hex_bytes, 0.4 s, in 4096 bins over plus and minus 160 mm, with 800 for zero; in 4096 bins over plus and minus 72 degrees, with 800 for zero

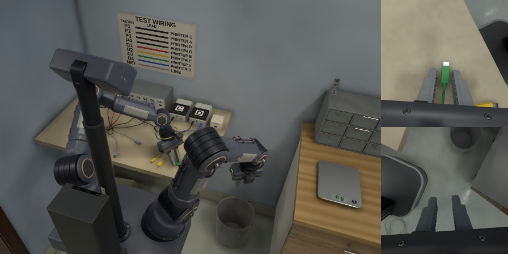R 225 981 791, -5 98 20, 98 0 20, 22. L -36 1101 1005, 28 90 -32, -75 0 -66, 22. Base. Camera 1116, 2 66 75, 100 -3 0

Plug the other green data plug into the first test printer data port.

800800800800800800CDD800800800800800800FFF800800800
